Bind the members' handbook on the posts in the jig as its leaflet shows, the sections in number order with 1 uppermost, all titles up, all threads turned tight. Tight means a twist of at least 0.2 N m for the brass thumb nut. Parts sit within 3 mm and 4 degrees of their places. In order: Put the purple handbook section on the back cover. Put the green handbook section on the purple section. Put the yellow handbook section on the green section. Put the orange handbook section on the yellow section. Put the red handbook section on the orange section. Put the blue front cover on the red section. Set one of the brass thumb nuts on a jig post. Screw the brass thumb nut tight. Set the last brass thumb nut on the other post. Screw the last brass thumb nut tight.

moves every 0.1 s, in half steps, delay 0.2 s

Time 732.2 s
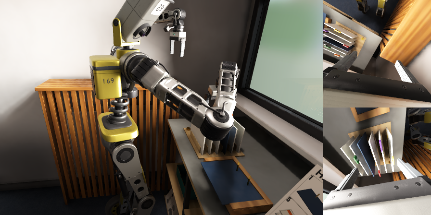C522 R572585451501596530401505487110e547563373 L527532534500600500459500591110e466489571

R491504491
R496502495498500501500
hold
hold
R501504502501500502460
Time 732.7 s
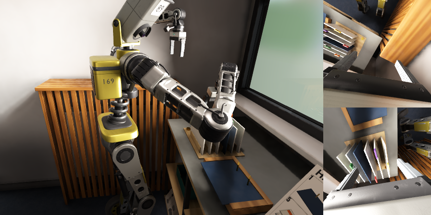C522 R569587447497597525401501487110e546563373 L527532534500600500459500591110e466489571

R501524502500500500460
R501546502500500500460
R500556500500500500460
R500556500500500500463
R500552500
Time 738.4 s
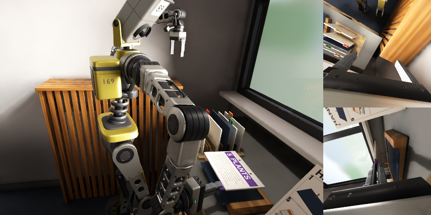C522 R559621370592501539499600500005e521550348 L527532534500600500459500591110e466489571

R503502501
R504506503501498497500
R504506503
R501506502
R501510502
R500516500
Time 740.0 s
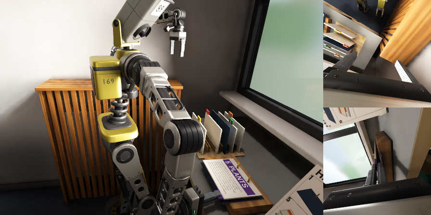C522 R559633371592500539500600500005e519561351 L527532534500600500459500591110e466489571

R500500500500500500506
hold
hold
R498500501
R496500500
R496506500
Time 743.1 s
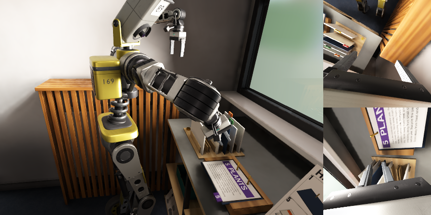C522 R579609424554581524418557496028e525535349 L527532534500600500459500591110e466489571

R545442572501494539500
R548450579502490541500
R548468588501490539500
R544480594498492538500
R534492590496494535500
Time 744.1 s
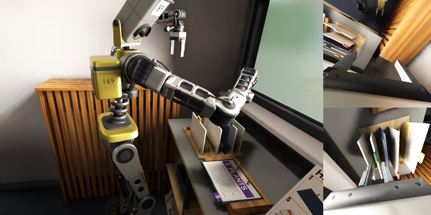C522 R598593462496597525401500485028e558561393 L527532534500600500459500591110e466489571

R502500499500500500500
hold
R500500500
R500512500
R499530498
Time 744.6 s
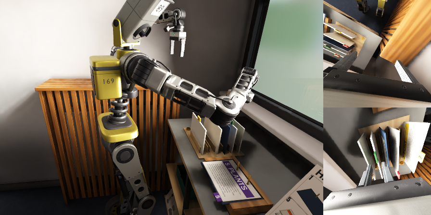C522 R598593462496597524401500486028e558560393 L527532534500600500459500591110e466489571

R499542498
R499544498
R500536500
R500524500
R500512500
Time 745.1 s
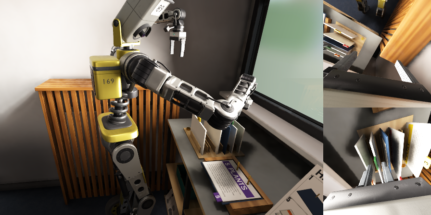C522 R598602462496597524401500486028e557563393 L527532534500600500459500591110e466489571

R500506500
hold
hold
R500500500500500500472
hold
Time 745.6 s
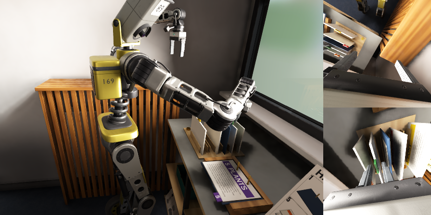C522 R598605462496597524401500486028e556565392 L527532534500600500459500591110e466489571

hold
hold
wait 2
R500478500
R500454500
R501428502
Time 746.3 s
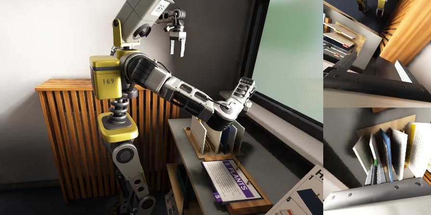C522 R598605462496597524401500486005e556565392 L527532534500600500459500591110e466489571

R500416496
R494410474501504493500
R489412448500506487500
R481420427498508481500
R478432415496510478500e468466418
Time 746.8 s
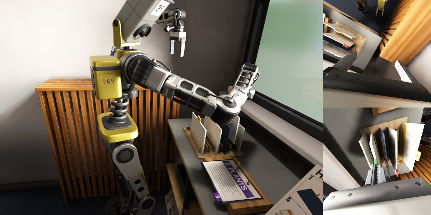C522 R597587460499597524401502487005e558558391 L527532534500600500459500591110e466489571

R474446406495512476500e455462409
R467456403493512477500
R461468399489512476500
R458484401484514476500
R461506412481516478500
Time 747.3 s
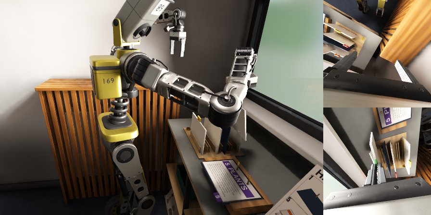C522 R591569437521596520403523496005e549549369 L527532534500600500459500591110e466489571

R470528428481516478500
R487554444483516477500
R502574457485514472500
R516588468487512468500
R524594476491508467500
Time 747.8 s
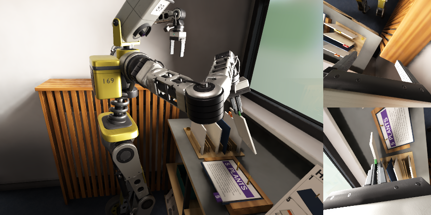C522 R583574415544590500410544504005e529536351 L527532534500600500459500591110e466489571

R524592480496504464500
R518586483498502463500
R509574481501498464500
R500562480504496465500
R489550476506492466500
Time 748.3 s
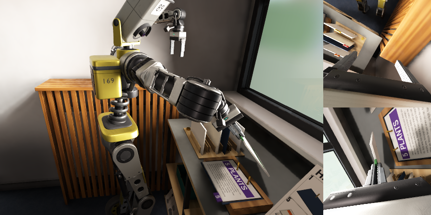C522 R588598409570571491429570506005e526536349 L527532534500600500459500591110e466489571

R481542474506488466500
R471532467504486465500
R462526462504484465500
R454520458504480467500
R445518453503478468500
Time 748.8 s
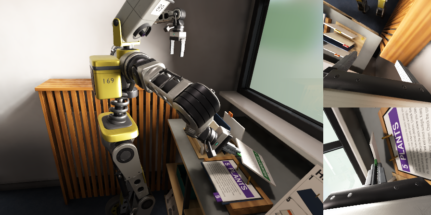C522 R584611402589546501454589505005e525538348 L527532534500600500459500591110e466489571

R439514451501478469500
R437510450502476471500
R440506453502474471500
R443506458502474471500
R450508464500478476500
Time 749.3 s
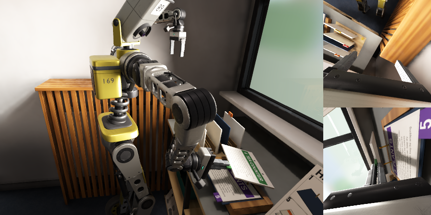C522 R569616389596519521481598501005e523540348 L527532534500600500459500591110e466489571

R460512472500482482500
R478518486500490491500
R494522496
R502514499499500498500
hold
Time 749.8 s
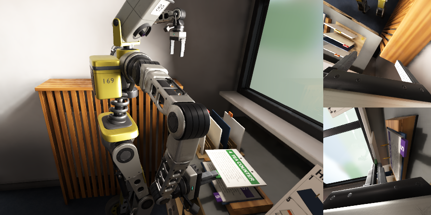C522 R557619380592501539499600500005e521549348 L527532534500600500459500591110e466489571

R500500500
hold
R500500500502500499500
R499502503
R497506504501498497500
R499508503
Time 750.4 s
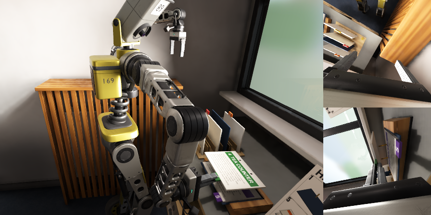C522 R557621380592501539499600500005e520551348 L527532534500600500459500591110e466489571

R500508500
R500510500
R500514500
R501520502
R500524500
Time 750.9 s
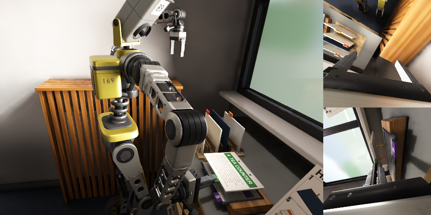C522 R557624381592500540500600500005e520553349 L527532534500600500459500591110e466489571

R500524500
R500524500e502524508
R500524500e502524510
R500524500
R500518500
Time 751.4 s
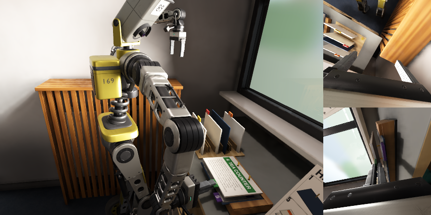C522 R557630381592500540500600500005e519559350 L527532534500600500459500591110e466489571

R500512500
R500506500
hold
hold
hold
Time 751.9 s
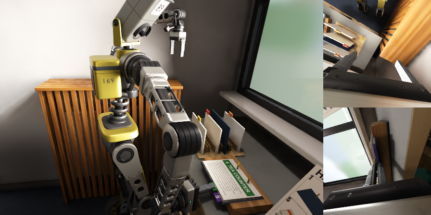C522 R557634381592499540501600500005e519563352 L527532534500600500459500591110e466489571

R500500500498500501510
R500500500498500501509
hold
hold
R496500500
R486500498
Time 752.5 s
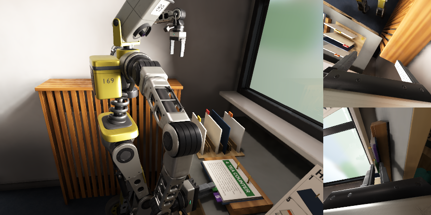C522 R557634381592500540500600499014e519563352 L527532534500600500459500591110e466489571

R474500497
R467500496
R470492501501500506514
R478476515499502516500
R494462529496504524500
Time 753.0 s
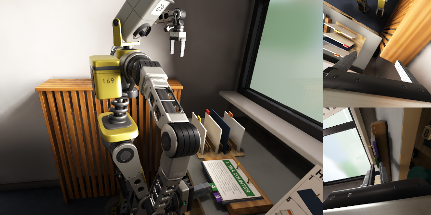C522 R552634380592500540500600500015e517564351 L527532534500600500459500591110e466489571

R507458543495506531500
R526460554495506536500
R541464564496508537500
R553470570494508538500
R560476571494508538500
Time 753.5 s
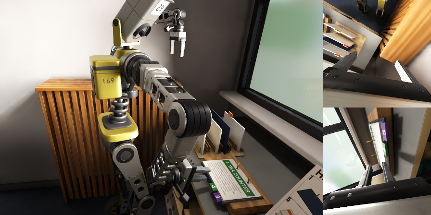C522 R553624391590527534473596496028e521546348 L527532534500600500459500591110e466489571

R561480569496506537500
R558482563499504536500
R551482558500504533500
R544482552499502531500
R537478547500502529500
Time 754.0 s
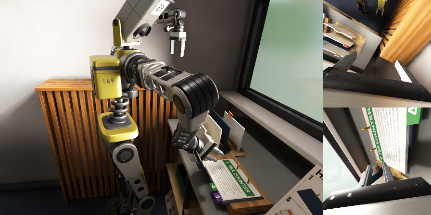C522 R569618409578557527442582495028e523532348 L527532534500600500459500591110e466489571

R531474543501502526500
R522470543503502525500
R513466542501500526500
R501458544499500527500
R489450547501500530500
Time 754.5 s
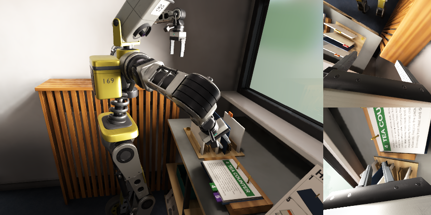C522 R578611421562574527424565497028e524532348 L527532534500600500459500591110e466489571

R474446558501498535500
R464442568502494537500
R454452581503492539500
R449470593501492539500e575596571
R447486603499490540500e585598601
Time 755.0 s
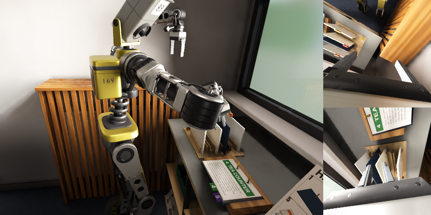C522 R571595439533590529407537494028e532546354 L527532534500600500459500591110e466489571

R448494606496492539500e583584620
R452500596492494535500
R461502576491494528500
R475502550493496519500
R489500523497500508500
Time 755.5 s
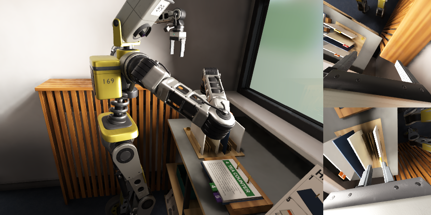C522 R558594464500597526401504486028e551565382 L527532534500600500459500591110e466489571

hold
hold
hold
R500520500
R499540498
R499548498
